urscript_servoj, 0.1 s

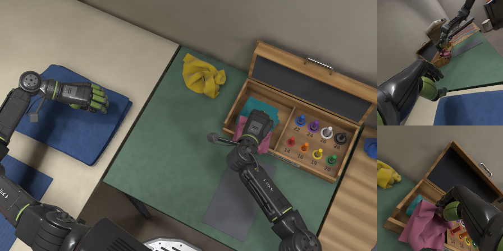R joints 59 24 -73 90 6 -66 72, 633 -68 949, 40 0 -92, 92 1 40, 0, tips 14 40 124, 22 51 126, 2 49 126, -12 47 122, -28 49 109. L joints 21 74 -23 77 140 -75 -88, 433 396 993, 16 -44 -89, -31 83 -46, 27, tips 15 -26 124, 21 -68 125, 4 -68 125, -12 -68 122, -28 -69 109. Torso joints 473. Base. Camera 84 -174 2371, 29 19 -94, 45 -89 -4
servoj([1.0337, 0.4250, -1.2793, 1.5654, 0.1050, -1.1439, 1.2535]) # right
rq_move(255) # right
set_thumb([0.014, 0.040, 0.124]) # right
set_index([0.022, 0.051, 0.126]) # right
set_middle([0.002, 0.049, 0.126]) # right
set_ring([-0.012, 0.047, 0.122]) # right
set_little([-0.028, 0.049, 0.109]) # right
servoj([0.3666, 1.2847, -0.4013, 1.3497, 2.4465, -1.3058, -1.5298]) # left
rq_move(184) # left
set_thumb([0.015, -0.026, 0.124]) # left
set_index([0.021, -0.068, 0.125]) # left
set_middle([0.004, -0.068, 0.125]) # left
set_ring([-0.012, -0.068, 0.122]) # left
set_little([-0.028, -0.069, 0.109]) # left
set_torso([0.473])
set_base([0.000, 0.000, 0.0000])

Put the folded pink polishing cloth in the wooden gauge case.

servoj([1.0353, 0.4053, -1.2760, 1.5038, 0.1017, -1.1020, 1.2471]) # right
set_thumb([0.020, 0.075, 0.104]) # right
set_index([0.018, 0.029, 0.115]) # right
set_middle([0.005, 0.038, 0.119]) # right
set_ring([-0.012, 0.048, 0.122]) # right
set_index([0.021, -0.068, 0.126]) # left
set_middle([0.004, -0.067, 0.125]) # left
